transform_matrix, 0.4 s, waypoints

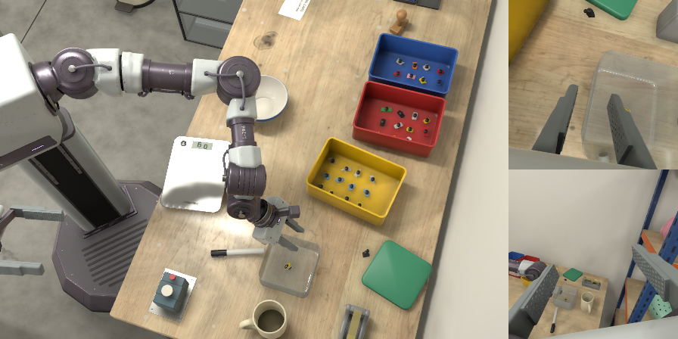R 482 65 1457, 51 86 -8, 82 -45 36, 104. L 530 516 938, 41 41 -81, 70 -71 -1, 40. Camera 947 311 2401, -40 12 -91, 44 89 -8
right matrix: -0.272 0.817 0.508 0.482 0.244 -0.452 0.858 0.065 0.931 0.358 -0.076 1.457; gripper: 0.104
left matrix: 0.581 0.701 0.414 0.530 0.565 -0.713 0.415 0.516 0.586 -0.007 -0.810 0.938; gripper: 0.040

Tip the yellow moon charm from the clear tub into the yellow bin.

right matrix: -0.274 0.817 0.508 0.482 0.243 -0.452 0.858 0.066 0.931 0.358 -0.074 1.457
left matrix: 0.581 0.700 0.416 0.541 0.564 -0.714 0.414 0.527 0.587 -0.005 -0.810 0.916
